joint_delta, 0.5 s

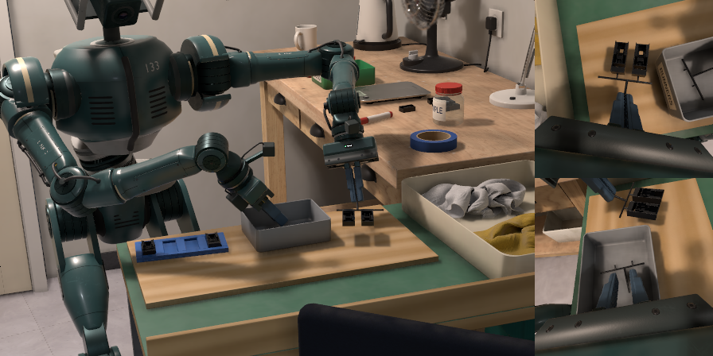R joints 60 -7 -55 69 -114 75 -31, 483 192 863, 0 63 -78, 100 0 0, 21. L joints 90 82 -96 112 -101 55 -2, 484 377 871, 50 -14 -86, -52 -84 -17, 3. Torso joints 306. Base. Camera 2033 -489 1539, -87 37 -33, 41 91 -5

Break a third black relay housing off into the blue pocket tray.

R527547532585512545578506 L565352494336685539226497 T498 B500500500
